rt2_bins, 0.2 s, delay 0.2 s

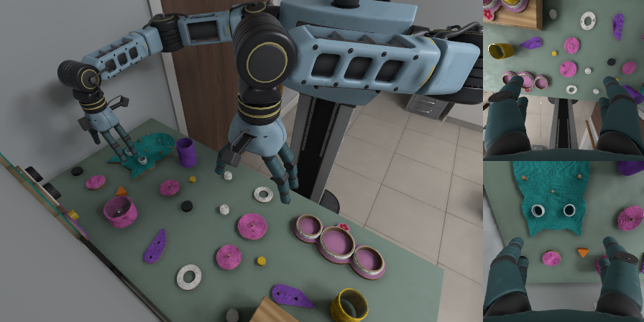R 511 -481 120, 0 0 -100, 11 99 0, 112, tips 19 -66 131, 19 66 131, -19 66 131, -19 -66 131. L 534 2 281, 0 0 -100, 0 -100 0, 112, tips 19 66 131, 19 -66 131, -19 -66 131, -19 66 131. Base. Camera 800 126 618, -60 -35 -72, -50 87 -1

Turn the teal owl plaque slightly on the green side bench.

0 119 126 122 128 128 128 22 128 131 129 128 124 130 128 124 130 128 132 130 128 128 128 128 128 128 0 128 128 128 128 128 128 128 128 128 128 128 128 128 128 128
